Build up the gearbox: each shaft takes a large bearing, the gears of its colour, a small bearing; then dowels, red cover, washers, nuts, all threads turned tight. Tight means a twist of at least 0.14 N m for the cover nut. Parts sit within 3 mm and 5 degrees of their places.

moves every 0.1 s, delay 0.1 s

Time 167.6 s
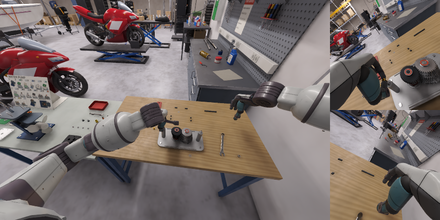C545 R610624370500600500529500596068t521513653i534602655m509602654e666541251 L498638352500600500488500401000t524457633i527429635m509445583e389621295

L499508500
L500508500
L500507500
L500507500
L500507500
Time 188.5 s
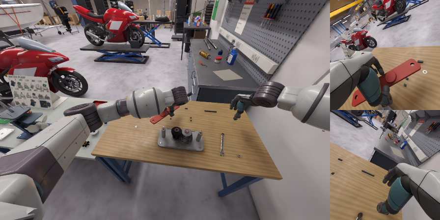C545 R610624370500600500529500596068t521513653i534602655m509602654e666541251 L505642385499600501566501425025t525473634i525411635m509444579e414592329

L518482473499519500500e492490502
L518484472499519500500e492489502
L518486472499519499500e493491501
L519488471499519499500e494494501
L520492470500520500500e496496501
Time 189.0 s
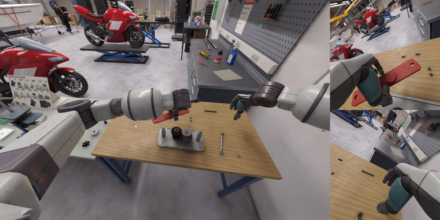C545 R610624370500600500529500596068t521513653i534602655m509602654e666541251 L514634371500600500538500407024t525473634i525411635m509444579e410588330

L520495470500520500500e497497500
L520497470500519500500e498497500
L519499469499519500500e499498500
L519502469499519500500e499500500
L518503472499518499500e499501500
